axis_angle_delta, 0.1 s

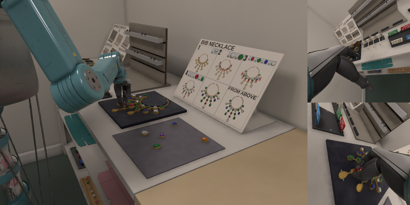R 418 -245 35, 0 0 -100, 98 18 0, 3, tips 15 34 124, 16 60 125, 7 44 66. L 372 283 238, 0 0 -100, -100 0 0, 96, tips 15 12 123, 21 -106 124, 4 -106 125. Base. Camera -297 -807 418, 80 47 -39, 51 -86 0

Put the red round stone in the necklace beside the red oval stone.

right position: 0.0 0.0 -0.3; gripper: 0.0; thumb: 0.1 0.6 -0.1; index: 0.1 -0.5 -0.2; middle: 0.0 0.0 0.1
left position: 0.0 0.0 0.0
base: 0.0 0.0 0.0
